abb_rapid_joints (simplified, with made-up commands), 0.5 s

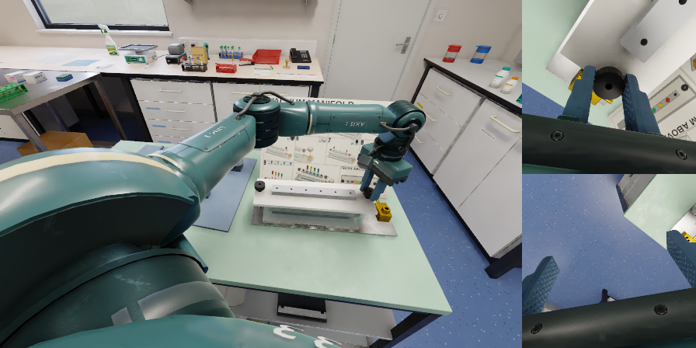R joints 151 26 -119 88 -38 97 -129, 397 -127 442, 0 0 -100, 0 100 0, 110. L joints 85 26 -87 66 -94 88 -162, 578 167 109, 0 0 -100, 38 92 0, 28. Torso joints 478. Base. Head 47 40. Camera 87 62 515, 52 56 -64, 74 -68 0
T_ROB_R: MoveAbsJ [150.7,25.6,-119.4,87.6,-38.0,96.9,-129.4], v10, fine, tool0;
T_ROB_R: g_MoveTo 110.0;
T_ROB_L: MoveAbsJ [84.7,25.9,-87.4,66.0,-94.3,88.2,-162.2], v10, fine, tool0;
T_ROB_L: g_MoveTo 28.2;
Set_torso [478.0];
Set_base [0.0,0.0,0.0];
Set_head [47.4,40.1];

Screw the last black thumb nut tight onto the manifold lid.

T_ROB_L: MoveAbsJ [84.6,25.9,-87.3,65.8,-94.3,88.2,-159.7], v10, fine, tool0;
T_ROB_L: g_MoveTo 38.2;
Set_base [0.0,0.1,0.0];
Set_head [47.2,40.0];
